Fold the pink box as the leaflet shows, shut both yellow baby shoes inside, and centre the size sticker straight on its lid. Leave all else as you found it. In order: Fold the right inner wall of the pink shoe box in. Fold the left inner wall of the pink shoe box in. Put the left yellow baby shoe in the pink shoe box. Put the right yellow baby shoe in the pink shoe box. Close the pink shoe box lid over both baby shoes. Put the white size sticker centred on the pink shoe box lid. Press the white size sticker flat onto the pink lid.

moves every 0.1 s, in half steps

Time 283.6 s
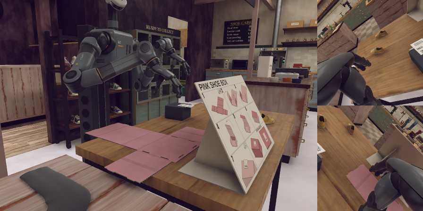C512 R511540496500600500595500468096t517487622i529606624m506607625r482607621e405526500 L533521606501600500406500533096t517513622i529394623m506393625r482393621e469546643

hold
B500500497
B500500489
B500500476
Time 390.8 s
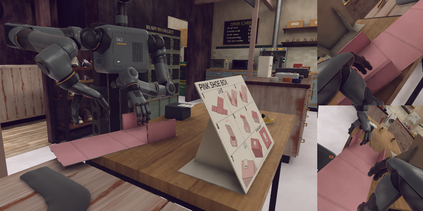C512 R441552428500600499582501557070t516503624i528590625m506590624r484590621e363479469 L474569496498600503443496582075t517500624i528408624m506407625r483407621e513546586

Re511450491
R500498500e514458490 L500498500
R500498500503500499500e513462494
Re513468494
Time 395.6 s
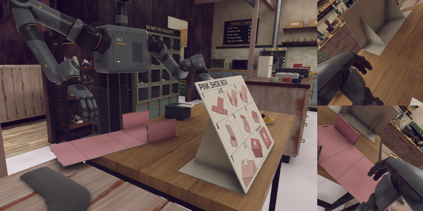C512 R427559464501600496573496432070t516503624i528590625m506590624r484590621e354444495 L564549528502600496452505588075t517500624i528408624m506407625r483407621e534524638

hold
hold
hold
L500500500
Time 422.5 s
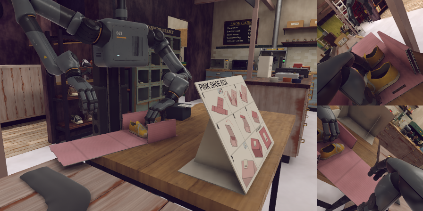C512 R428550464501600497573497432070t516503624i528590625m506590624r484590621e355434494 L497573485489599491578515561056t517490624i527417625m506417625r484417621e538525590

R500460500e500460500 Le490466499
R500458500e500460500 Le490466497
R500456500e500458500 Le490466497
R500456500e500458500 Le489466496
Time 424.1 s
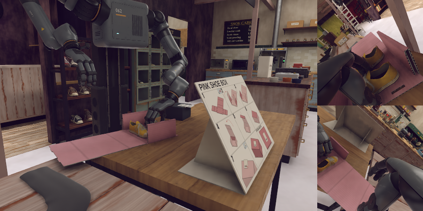C512 R428524464501600497573497432070t516503624i528590625m506590624r484590621e355408494 L497574485489599491578514561056t517490624i527417625m506417625r484417621e531503587

hold
Rt505503501i500503500m500501500
Rt530518500i502515497m500511501r500504500
Rt552543488i503528491m500531498r498519498
Rt552566470i504541479m500546490r497533492
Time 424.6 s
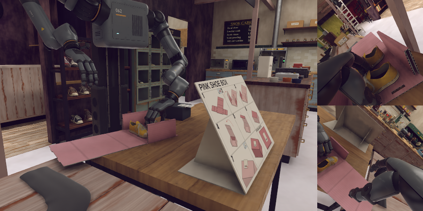C512 R428524464501600497573497432065t558529620i530611620m506611625r482602621e355408494 L497573485489599491578514561056t517490624i527417625m506417625r484417621e531503587

Rt521576455i504534479m500544481r495545479
Rt491561461i502520485m500531480r496534479
Rt482535478i501509492
Rt488513493i501506494m500508492r499507493
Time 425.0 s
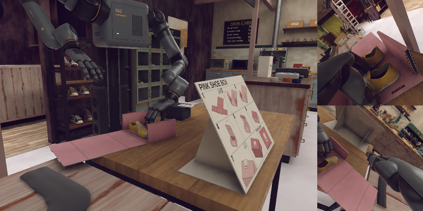C512 R428524464501600497573497432029t564599576i533639600m506650604r478642599e355408494 L497573485489599491578514561056t517490624i527417625m506417625r484417621e531503587

Rt495504498
R499524502t495503498m500502498r500502498 L500498500501500498500t500506500i501494500m500494500r499494500
R499566502 L501498503503500497500t500511500i501489500m500488500r499489500
R494590504500508500500 L503500503503500497500t500516500i501484500m500484500r499486500
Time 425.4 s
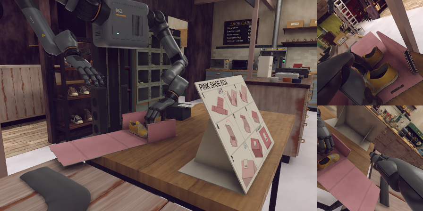C512 R427533464501600497572497431028t558603574i533642597m506653601r478644597e356413487 L498573486490599492578512561071t517497624i528409625m506409625r483409621e532503587

R489588507500518500500 L504500501504502495500t500517499i502484499m500483500r499486500
R481576515498528499500 L504498501504502495500t500513498i501488498m500487499r499487500
R476564524498534499500 L503496505504500495500r499491500
R472558527500538500500 L502498507504500495500
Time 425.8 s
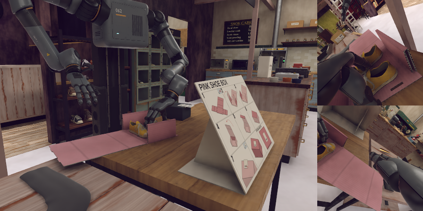C512 R423549468501600496556496417028t558603574i533642597m506653601r478644597e362427473 L499573486494600495579508561096t517512622i529397624m506394624r482394621e532502586

R472556527500538500500 L503500505504502495500m500499500
R471556524498538499500e516576478 L503500503504502495500
R472558522498538499500e512580489 L503500503504500495500
R473558525500538500500 L503498503504500495500
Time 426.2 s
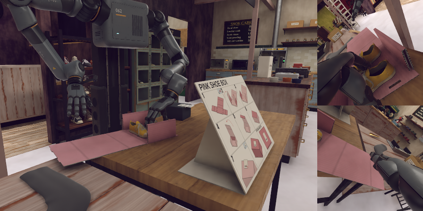C512 R417562473501600495530495405028t558603574i533642597m506653601r478644597e365443467 L499573487498600498579503561096t517513622i529397624m506393624r482393621e533502586

R473556525499538502500 L503498505504502495500
R473556525499538502500 L505498504504502495500
R475558526498538499500 L505500504504500495500
R476558524498538499500e505570516 L503498503504500495500
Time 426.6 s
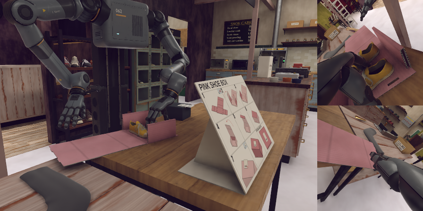C512 R412574479500600495501495400028t558603574i533642597m506653601r478644597e368458467 L501573488502600501580498560096t517513622i529397624m506393624r482393621e533502585

R474558521500538500500e500566527 L501498504506502496500
R479560514500530500500e494560532 L503498505506502496500
R489564503500520500500e493556535 L503500503504500495500
R497566491500510500500e495552536 L503502503
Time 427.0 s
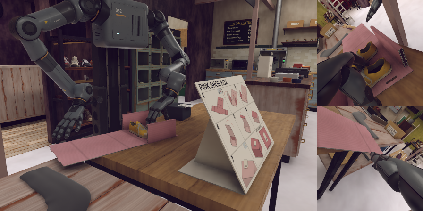C512 R408586481499600495482495402028t558603574i533642597m506653601r478644597e368472474 L501573489505600504580494560096t517513622i529397624m506393624r482393621e534501585

R505568478500504500500e497548537 L502506501
R512560470e500542532 L500510500
R515542465e507530519 L498510499
R522524459 L500510500
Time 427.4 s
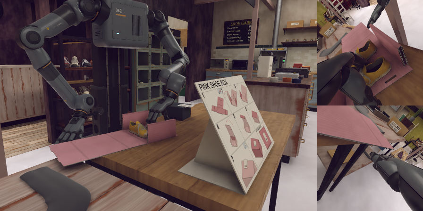C512 R410599474499600495480495402028t558603574i533642597m506653601r478644597e368481480 L501575489506600504580493560096t517513622i529397624m506393624r482393621e533501584

R529510455 L502510501
R524502464 L502510501
R512500483 L501512503
L501514503
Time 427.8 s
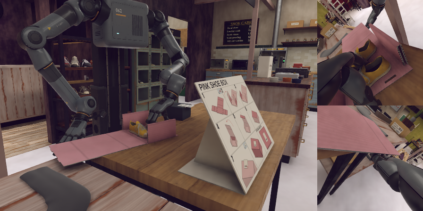C512 R414600468499600495480495402028t558603574i533642597m506653601r478644597e370481479 L501575489505600502580495560096t517513622i529397624m506394624r482393621e533501584

R501500498 Lm500499501
hold
Lm500498501
hold
hold
Lm500497501
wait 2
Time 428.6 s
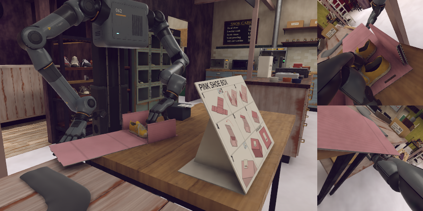C512 R414600468499600495480494402028t558603574i533642597m506653601r478644597e370482479 L501575489504600502580496560096t517513622i529397624m506394624r482393621e533501585

R506476496500496500500 Lm500497501
R510450495498492499500
R515434499496484501500t499500500
R520428504494478500500t499501500e485454481
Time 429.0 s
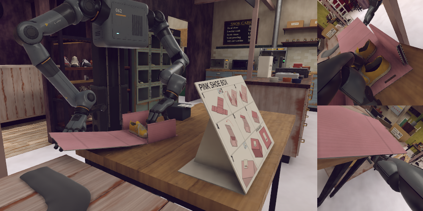C512 R416591468499600493486493401028t557603574i533642597m506653601r478644597e367476477 L501575489504600501580496560096t517513622i529397624m506394625r482393621e533501585

R527428509493478502500t499501500e489458482 Lm500496500
R534430511491478501500e494468487
R542432512487480500500t502499500
R546434513485480500500t502499500
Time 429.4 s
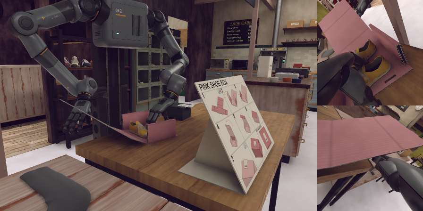C512 R421577469500599487501487401027t556604574i533642597m506653601r478644597e365468474 L501575489504600501580496560096t517513622i529397624m506394625r482393621e533502585

R551440518485480500500 Lm500496500
R554446522485482500500t503499500
R557450527488482498500t503499500 Lm500496500
R560456530490484499500t503499500e518520495
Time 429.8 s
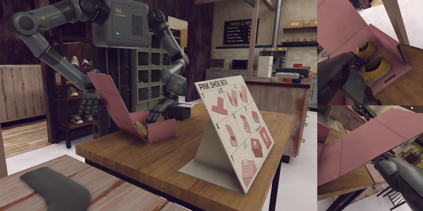C512 R434563474505597475516475405028t558603574i533642597m506653601r478644597e366469474 L501575489504600501580496560096t517513622i529397624m506393625r482393621e533502585

R563464533492486499500e525530495
R564470535492488499500e529542501 Lm500496500
R565478540492490499500t502499500e534552507
R566486542492492498500e541558511
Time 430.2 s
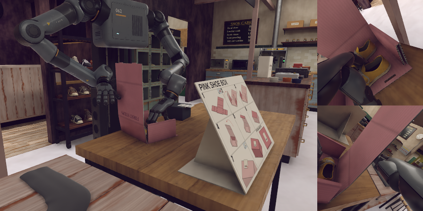C512 R448556482508595469524468408028t559603574i533642597m506653601r478644597e372478474 L501575489504600501580496560096t517513622i529397624m506393625r482393621e533502585

R566498542492494498500t501500500e549564518
R566512544492498498500t499500500e555570526
R564526544490500497500e560572534
R557532539490500499500t499500500e560562536
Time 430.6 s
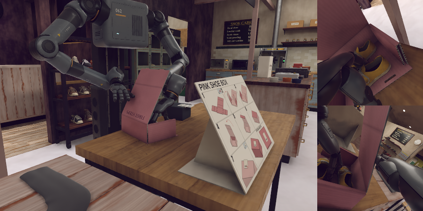C512 R460556490511593464525463411027t557603574i533642597m506653601r478644597e384492479 L501575489504600502580496560096t517513622i529397624m506393625r482393621e533502585

R536522524t501500500
R515510507498498499500
hold
hold
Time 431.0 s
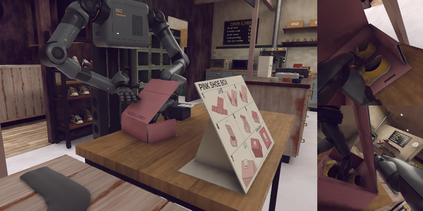C512 R467560494512591461525459412027t557604574i533642597m506653601r478644597e389497482 L501575489504600502580496560096t517513622i529397624m506393624r482393621e533501585

R501504498t502499500 L504488499502506501500
R502506501 L511464499498512508500
R504506501 L518452497491516514500m500501500
L524460504489518520500m500503500
